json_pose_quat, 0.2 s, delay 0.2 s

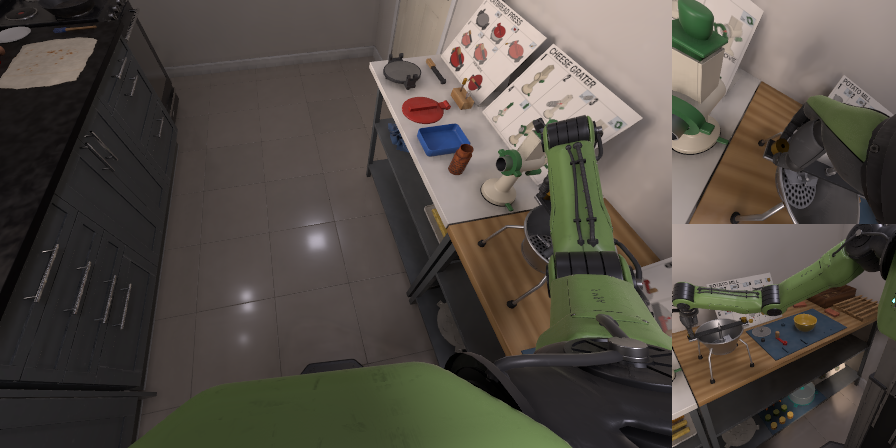R 496 -596 1074, 0 0 -100, -7 -100 0, 11, tips 14 28 125, 16 64 125, 7 45 69, -11 42 62. Base. Camera 118 -8 1633, 52 -5 -85, -10 -99 0
{"arm": {"position": [0.496, -0.596, 1.074], "rotation": [0.000, 0.999, -0.035, -0.002], "gripper": 0.011, "thumb": [0.014, 0.028, 0.125], "index": [0.016, 0.064, 0.125], "middle": [0.007, 0.045, 0.069], "ring": [-0.011, 0.042, 0.062]}, "base": [0.000, 0.000, 0.000]}

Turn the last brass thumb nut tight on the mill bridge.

{"arm": {"position": [0.497, -0.595, 1.075], "rotation": [0.000, 0.999, -0.036, -0.001], "gripper": 0.018, "thumb": [0.010, 0.025, 0.125], "index": [0.020, 0.068, 0.125], "middle": [0.007, 0.045, 0.068]}}
